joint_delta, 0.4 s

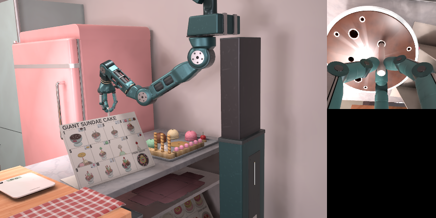R joints -14 52 79 -26 -99 -150, 635 87 268, -1 -1 -100, -88 47 1, 6, tips 0 -12 151, 11 6 152, -8 5 152. Torso joints 751. Base. Camera -756 1314 563, 62 -76 -16, -78 -63 -4

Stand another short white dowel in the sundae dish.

R501491493501513506494t500511494i485492490m516491490 B500500500
